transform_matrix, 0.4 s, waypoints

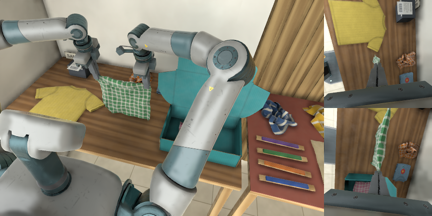R 586 -66 243, 23 0 -97, 97 0 23, 2. L 587 172 243, 22 0 -98, 98 0 22, 2. Base. Camera -126 -287 840, 70 15 -70, 24 -97 3
right matrix: -0.004 0.974 0.227 0.586 1.000 0.004 -0.001 -0.066 -0.002 0.227 -0.974 0.243; gripper: 0.002
left matrix: 0.000 0.975 0.221 0.587 1.000 0.000 0.001 0.172 0.001 0.221 -0.975 0.243; gripper: 0.002
base: 0.000 0.000 0.000

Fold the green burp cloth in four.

right matrix: -0.004 0.978 0.210 0.627 1.000 0.004 -0.001 -0.065 -0.002 0.210 -0.978 0.261
left matrix: -0.001 0.979 0.204 0.628 1.000 0.000 0.002 0.173 0.002 0.204 -0.979 0.261
